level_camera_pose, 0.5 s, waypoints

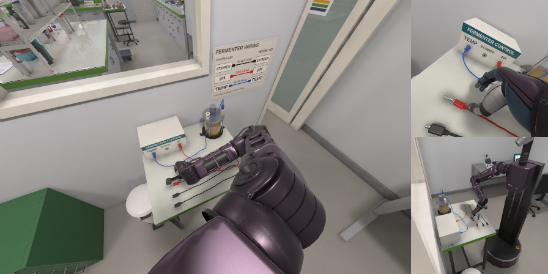R -134 633 280, -24 96 -11, -30 4 95, 34, tips 12 16 104, 20 62 105, 5 63 105, -8 34 55, -18 33 50. Base. Head -48 51. Camera 703, 0 77 63, 100 0 0
R467658320476596489470504595034t500500500i500500500m500500500r500500500l500500500 B500500500 E500500

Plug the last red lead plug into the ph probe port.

R467660317479597490459500591034 E501500
